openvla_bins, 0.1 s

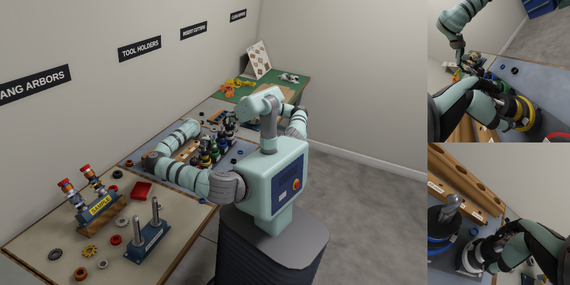R 92 -96 1755, -5 83 55, -71 -41 57, 53, tips 13 6 105, 20 72 105, 5 72 105. L -48 43 1529, -6 84 54, -64 38 -67, 54, tips 13 -6 105, 20 -72 106, 5 -72 106. Base. Camera 1002, 6 -84 -55

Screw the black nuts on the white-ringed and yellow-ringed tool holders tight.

128 128 128 131 96 107 167 128 129 128 128 128 128 128 128 128 128 128 128 130 95 107 170 128 128 128 128 128 128 128 128 128 128 128 128
